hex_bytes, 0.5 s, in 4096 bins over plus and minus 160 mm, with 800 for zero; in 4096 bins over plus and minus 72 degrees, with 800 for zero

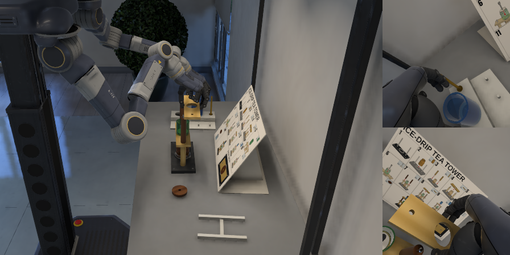R 16 642 1275, 0 100 -1, 100 0 3, 52, tips 15 12 124, 23 79 125, 6 79 125, -10 42 56, -22 41 51. L 44 807 1701, 0 100 0, -100 0 -5, 72, tips 15 -3 124, 23 -90 125, 7 -90 125, -10 -40 66, -22 -39 59. Base. Camera 939, 1 50 87, 100 -2 0

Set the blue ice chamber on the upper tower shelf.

BB167B8B27FA8067DB9D48008008008008008008008008008008008008008008007FC8018018008008003F7800800800800800800800800800800800800800800800800800800
